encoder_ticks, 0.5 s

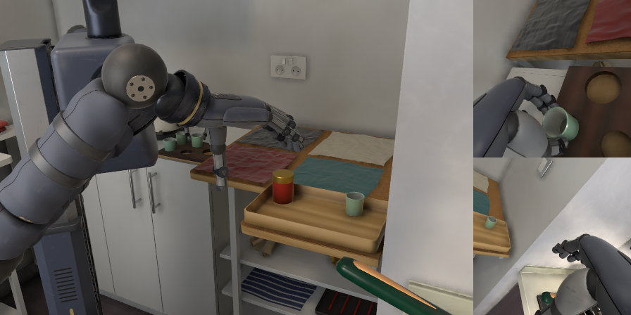R joints 122 139 -73 132 115 -80 -15, 238 -450 1173, 33 8 -94, 92 22 34, 96, tips 15 -12 123, 21 106 124, 4 106 125, -13 107 122, -28 104 102. L joints 72 112 -108 112 75 -18 10, 326 542 874, 0 0 -100, -100 -4 0, 35, tips 15 -20 124, 24 -70 125, 6 -68 125, -10 -43 56, -22 -42 51. Torso joints 722. Base. Camera 59 -1021 1421, 24 90 -37, 96 -27 -3
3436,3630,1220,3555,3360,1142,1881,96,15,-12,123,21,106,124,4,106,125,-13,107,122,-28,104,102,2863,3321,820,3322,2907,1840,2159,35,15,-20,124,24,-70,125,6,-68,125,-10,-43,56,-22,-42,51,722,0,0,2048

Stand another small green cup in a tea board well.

3435,3629,1219,3556,3359,1142,1883,96,15,-12,123,21,106,124,4,106,125,-13,107,122,-28,104,102,2863,3313,810,3317,2894,1848,2171,20,16,-35,121,23,-62,123,6,-62,123,-10,-42,56,-21,-41,52,722,0,0,2048
